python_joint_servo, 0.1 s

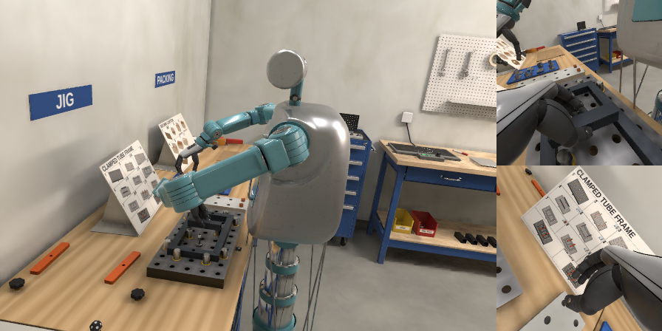R joints 71 71 -87 113 56 -44 34, 462 -300 168, 0 0 -100, 94 35 0, 30, tips 15 24 124, 24 70 125, 7 70 125. L joints 66 24 -97 85 119 -53 -41, 308 0 92, -51 -4 -86, 1 100 -5, 20, tips 15 -29 124, 23 -65 125, 6 -64 125. Torso joints 430. Base. Camera 47 1239 733, 9 -95 -30, -99 -12 10
right.servo_j([1.244, 1.239, -1.527, 1.977, 0.974, -0.759, 0.597])
right.gripper.move(0.030)
right.move_thumb(0.015, 0.024, 0.124)
right.move_index(0.024, 0.070, 0.125)
right.move_middle(0.007, 0.070, 0.125)
left.servo_j([1.156, 0.422, -1.693, 1.479, 2.078, -0.925, -0.717])
left.gripper.move(0.020)
left.move_thumb(0.015, -0.029, 0.124)
left.move_index(0.023, -0.065, 0.125)
left.move_middle(0.006, -0.064, 0.125)
torso.move(0.430)
base.move(0.000, 0.000, 0.000)

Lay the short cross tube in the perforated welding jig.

left.servo_j([1.131, 0.396, -1.677, 1.407, 2.123, -0.979, -0.746])
left.gripper.move(0.005)
left.move_thumb(0.016, -0.046, 0.118)
left.move_index(0.022, -0.056, 0.123)
left.move_middle(0.006, -0.057, 0.122)
